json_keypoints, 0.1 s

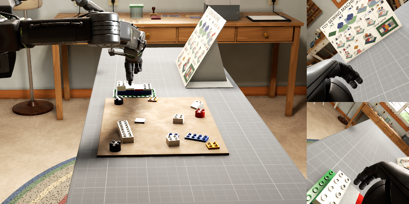R 536 33 57, 0 0 -100, 25 97 0, 44, tips 13 12 104, 20 69 105, 5 69 105, -8 34 55, -18 33 50. L 483 340 202, 0 0 -100, -100 1 0, 44, tips 13 -11 104, 20 -67 105, 5 -67 105, -9 -34 55, -18 -32 50. Base. Camera 75 -1644 565, 30 90 -32, 95 -31 0
{"right": {"points": [535.5, 32.6, 177.1, 527.6, 2.0, 57.0, 543.9, 64.2, 57.3], "thumb": [12.7, 12.3, 104.5], "index": [19.8, 69.2, 105.4], "middle": [5.2, 69.1, 105.1], "ring": [-8.4, 33.8, 55.2], "little": [-18.1, 32.9, 49.9]}, "left": {"points": [483.2, 340.4, 322.4, 451.3, 340.0, 202.4, 514.9, 339.6, 202.4], "thumb": [13.2, -10.9, 104.2], "index": [20.2, -67.1, 105.5], "middle": [5.4, -67.3, 105.1], "ring": [-8.6, -34.1, 55.3], "little": [-17.9, -32.4, 49.6]}, "base": [0.0, 0.0, 0.000]}

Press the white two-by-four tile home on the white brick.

{"right": {"points": [535.4, 32.7, 175.4, 529.4, 9.4, 55.3, 541.9, 57.0, 55.5], "thumb": [13.7, 28.3, 101.5], "index": [18.8, 59.2, 104.4], "middle": [5.2, 60.1, 103.1], "ring": [-8.4, 33.8, 54.2], "little": [-18.1, 32.9, 48.9]}, "left": {"points": [483.1, 340.3, 322.4, 451.1, 340.0, 202.4, 514.9, 339.6, 202.4], "thumb": [13.1, -11.1, 104.2], "index": [20.1, -67.5, 105.5], "middle": [5.4, -67.4, 105.1], "ring": [-8.7, -34.2, 54.9], "little": [-17.6, -32.5, 49.0]}, "base": [-0.1, 0.0, 0.000]}
